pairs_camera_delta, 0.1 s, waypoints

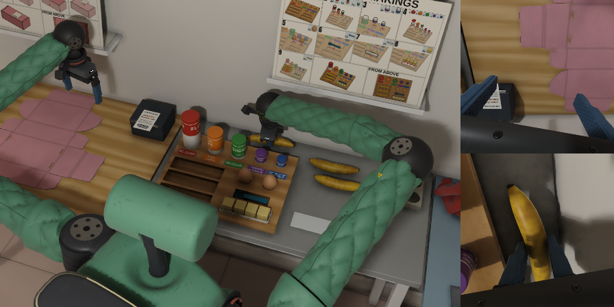R 137 -50 1856, 8 44 89, 23 -88 42, 29. L -452 -187 1700, -1 68 73, -85 -39 35, 110. Camera 1359, 1 -68 -73

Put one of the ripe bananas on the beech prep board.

R: position x=+2 y=-5 z=-11 rotation rx=+1.1 ry=-0.9 rz=-3.0 grip=-3 | L: position x=+0 y=+0 z=+0 rotation rx=+0.0 ry=+0.1 rz=-0.1
